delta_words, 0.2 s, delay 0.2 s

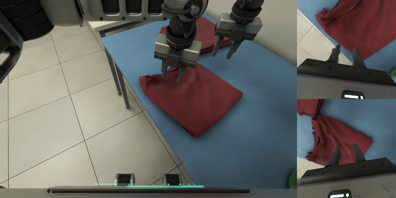R 265 311 407, 0 100 0, 96 0 -26, 40. L 75 317 302, 0 100 0, 93 0 -36, 39. Base. Head 0 56. Camera 1261, 0 83 56, 100 0 0

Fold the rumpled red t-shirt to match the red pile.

R right 26 down 8 near 20 cw 16 open 6 L right 25 down 5 near 40 cw 13 open 6 B500500500
